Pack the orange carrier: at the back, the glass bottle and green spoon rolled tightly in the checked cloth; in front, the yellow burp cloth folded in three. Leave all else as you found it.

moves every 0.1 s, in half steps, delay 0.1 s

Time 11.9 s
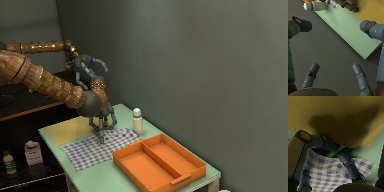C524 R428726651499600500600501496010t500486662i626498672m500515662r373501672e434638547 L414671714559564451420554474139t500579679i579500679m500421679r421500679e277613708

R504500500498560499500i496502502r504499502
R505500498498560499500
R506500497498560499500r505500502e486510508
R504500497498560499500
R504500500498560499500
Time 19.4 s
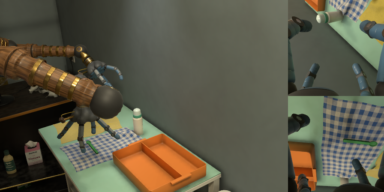C524 R421698580501600500508500600139t500417679i643500660m500575679r359500662e461610488 L441673678559564451420554474139t500579679i579500679m500421679r421500679e294615709

R509492434499442502500t500508500m500488500 L554512425e565508494
R511492433499442502500t500508500m500488500 L555516428e567510491
R510492435499442502500t500508500m500488500 L556520430e570512488
R507492449500456500500t500510500m500488500 L556522430e571512486
R503496477498480499500t500512500m500488500 L555522432
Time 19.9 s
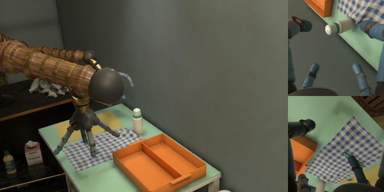C524 R424696563500600501455500589107t500430679i643500660m500557679r359500662e465592475 L457678659559564451420554474139t500579679i579500679m500421679r421500679e311617707

R498498495t500512500m500488500 L542516448
Rt500512500m500488500 L518506476
Rt500512500m500489500
Rt500512500m500495500
Rt500512500m500496500
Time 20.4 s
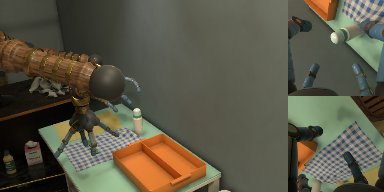C524 R425696561501600500451500587070t500450679i643500660m500539679r359500662e466588474 L464681650559564451420554474139t500579679i579500679m500421679r421500679e321619705

Rm500499500
Rt500502499i501500499m500493498r496500497
R497502501t500502500i503500497m500499500r495500495
Ri503500497m500499500r496500496
Rt500505499i501500499m500496499r501500500
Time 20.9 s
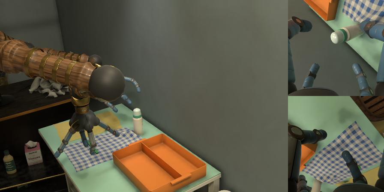C524 R424696562500600500451500587056t500460679i642500661m500535678r356500659e466589474 L464681650559564451420554474139t500579679i579500679m500421679r421500679e321619705

R498498499t500503500i503500497m500502500r499500499 L498498499
Ri505500496r498500499
L499502497499500497500t500498500i498500500m500502500r502500500
L502522496491500488500t500496500i495500500m500505500r505500500
Ri501500499 L503544495481500476500t500498500i498500500m500502500r502500500e471584448
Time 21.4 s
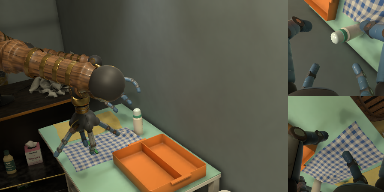C524 R424696562501600500451500587054t500463679i646500658m500537678r354500657e466589474 L464682650560562450421555473138t500578679i578500679m500421679r422500679e321619704

L503552495477500471500t500497500i495500500m500505500r505500500e469604426
L504550497477500471500t500501500i501500500m500499500r499500500e478608411
L506550494479500472500
L506550494479498472500
L507552492477498471500
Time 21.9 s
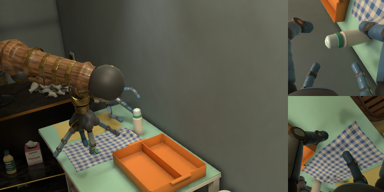C524 R424696562501600500451501587055t500463679i646500657m500537678r354500657e466589474 L466694648572534439436566461134t500577679i576500679m500423679r424500679e314645685

L507554492477500471500
L512548486480498473500t500496500i495500500m500505500r505500500
L520532479485498481500
L525522475491498488500t500496500i495500500m500505500r505500500
L529516475492498489500t500496500i495500500m500505500r505500500
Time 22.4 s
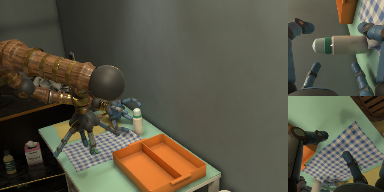C524 R424696562501600500451501587055t500463679i646500657m500537678r354500657e466589474 L471706645577505436452570448127t500574679i573500679m500427679r427500679e324659662

L523512478495498493500t500496500
Lt500499500i498500500m500502500r502500500
L498498499500498500500t500495499i492500499m500508499r508500499
Lt500499500i498500500m500502500r502500500
Lt500495500i493500500m500507500r507500500
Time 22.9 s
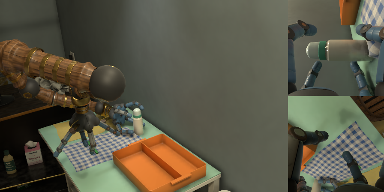C524 R424696561501600500451500587055t500463679i646500657m500537678r354500657e466589474 L475708641577500437455571445115t500568679i566500678m500434678r434500678e332658658

Lt500496500i497500500m500503500r503500500
Lt500491500i491500500m500509500r509500500
L498498499t500488500i488500500m500512500r512500500
Lt500488500i488500500m500512500r512500500
Lt500488500i489500500m500512500r511500500
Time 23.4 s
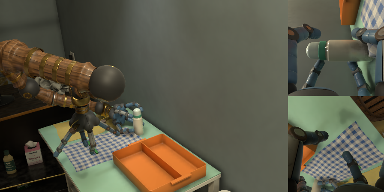C524 R424696562500600500451500587055t500463679i646500657m500537678r354500657e466589474 L475708641577500437455571445092t500556679i555500679m500445679r445500679e332659658

Lt500488500i489500500m500511500r511500500
Lt500488500i489500500m500511500r498500500
Lt500497499i498500499m500502499r504500499
Lt500492497i492500498m500509497r513501497
Lt500488496i487500496m501515495r520501495
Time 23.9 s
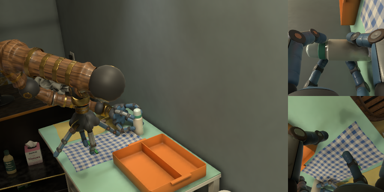C524 R424696562501600500451500587055t500463679i646500657m500537678r354500657e466589474 L475708641577500437455571445070t500545679i542500678m499456679r451499679e332659658

Lt500487496i486500495m501516495r520501494
hold
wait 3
L496498503
hold
hold
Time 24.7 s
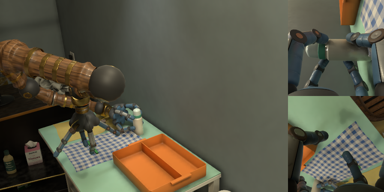C524 R424696561501600500451500587055t500463679i646500657m500537678r354500657e466589474 L475708641577500437455570445065t500544679i539503677m498460678r456496678e332659658

hold
L497476501e493496512
L494454499502502501500
L481440489508504507500e452510508
L467438477515504510500e435520494
L458456473523506517500e437516498
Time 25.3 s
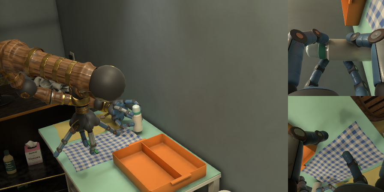C524 R425696562500600500451500587055t500463679i646500657m500537678r354500657e466589474 L473701641576504436452571448064t500544679i538503677m498460678r456496678e325660660

L454478471528508524500
L451490469533510527500
L443494462539512533500
L433498452545514538500
L428498447548514542500
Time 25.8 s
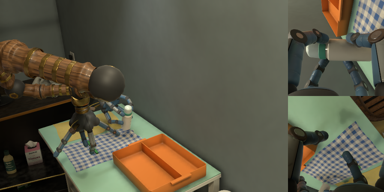C524 R424696561500600500451500587055t500463679i646500657m500537678r354500657e466589474 L461696632567539437433569472064t500544679i538504677m498460678r456496678e309659667

L427498446548514542500
L428500447548514542500
L431502447548514542500
L434508446550514543500i490496497r515505495
L437516448550514543500
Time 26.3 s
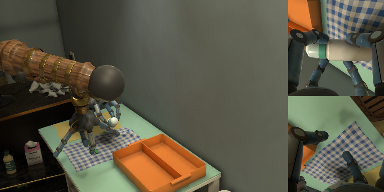C524 R424696562501600500451501587055t500463679i646500657m500537678r354500657e466589474 L441697619538583460410544506064t500544679i538504677m498460678r456495678e317644686

L447534455550514543500e624484465
L460552465548512542500e610516428
L474570477534508530500e581514439
L490576490518506517500e547504464
L497554501508502507500e522504480
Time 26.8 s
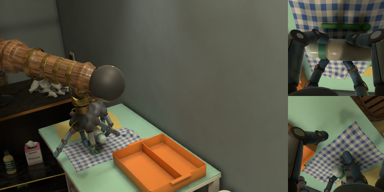C524 R425696561500600500451500587055t500463679i646500657m500537678r354500657e466589474 L427710609503600496403504526064t500544679i538504677m498460678r456495678e343641677

L496528500e507504490
L495516502i489495496r515507495
L497516501t500491497i492496497m502509497r511504497
Lt500497499i497499499m501503499r504502499
L498506499t500501500i501500500m500499500r499500500
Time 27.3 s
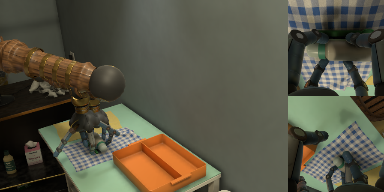C524 R424696562501600500451500587055t500463679i646500657m500537678r354500657e466589474 L427719610500600500404500526064t500543679i538503677m498460678r456495678e345642675

L498506499500502500500t500502500i501500500m500499500r499500500
Lt500502500i502499500m501498500r498501500
Lt500502500i503499500m501498500r498501500
Lt500505500i508499500m501493500r495502500
Lt500510500i515497501m502487501r489503500
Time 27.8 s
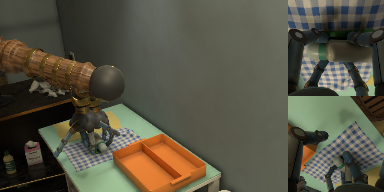C524 R425697562500600500451500587055t500463679i646500657m500537678r354500657e466589474 L427720610500600500404500527070t500547679i541504677m498458678r453495679e346642674

Lt500510500i514497501m502486501r489504500
Lr494503500
Lr498502500
Li502499501
L497494501
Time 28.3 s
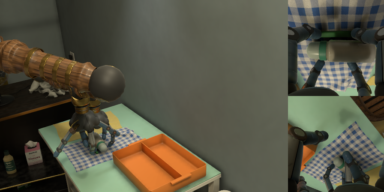C524 R424696561500600500451500587055t500463679i646500657m500537678r354500657e466589474 L427720609500600500404500527096t500558679i556501678m500443679r443499679e346642674

L497470501
L497444501
L497432501
L492434502500502500500
L462456511500516500500e487480532
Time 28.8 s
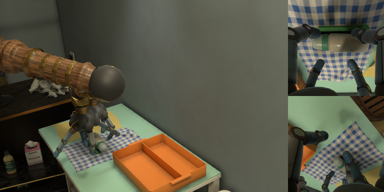C524 R424696561500600500451500587055t500463679i646500657m500537678r354500657e466589474 L427709610500600500404500527096t500558679i558500679m500442679r443500679e346640676

L427480522499532502500
L410492528499540502500
R496498500500500500500 L405492528500542500500
L408492527502542501500
L408492527501542503500e451458553
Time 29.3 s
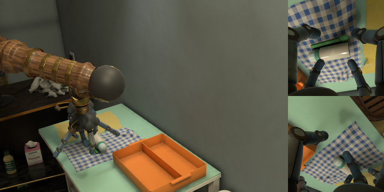C524 R424696561500600500451500587055t500463679i646500657m500537678r354500657e466589474 L407703616501600500417501556096t500558679i558500679m500442679r443500679e334635688

L408494527500542504500
L408494527500542504500
L409492526499542502500
R497498501 L413492526499538502500
L446496516501522503500
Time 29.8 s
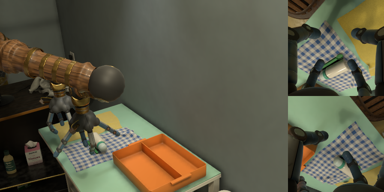C524 R424696561500600500451500587055t500463679i646500657m500537678r354500657e466589474 L383701623501600500445501584096t500558679i558500679m500442679r443500679e319623702

L481498506501508503500
L498500499
hold
hold
hold
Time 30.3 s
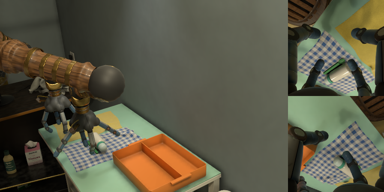C524 R424696562500600500451500587055t500463679i646500657m500537678r354500657e466589474 L379701624500600500451500587096t500558679i558500679m500442679r443500679e315619706

hold
L498500499
hold
L498500499
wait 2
Lt500502501i505500501m500497501r495500501
Lt500515503i520500502m500485503r477500503
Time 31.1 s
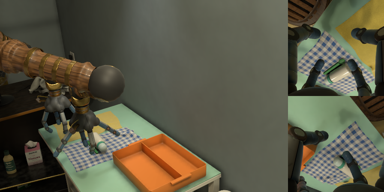C524 R424696562500600500451500587055t500463679i646500657m500537678r354500657e466589474 L379701624500600500451500587096t500558679i558500679m500442679r442500679e315619706

Lt500533503i551500499m500467503r445500498
Lt500542500i567500488m500458500r429500485
Lt500533497i556500482m500466497r440500477
Li536500481m500480496r473500485
Lt500509497i519500487r485500489
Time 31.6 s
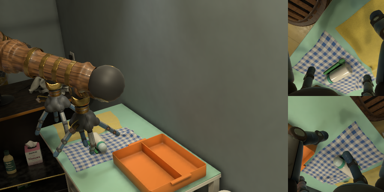C524 R424696562500600500451500587055t500463679i646500657m500537678r354500657e466589474 L378701624500600500451500587190t500606681i631500669m500396680r364500665e315619706

Li510500492
Lt500502499
Lt500499500
R496502500 L499502497t500491500m500506500
R489506503 L501504494500498500500t500486500m500511500
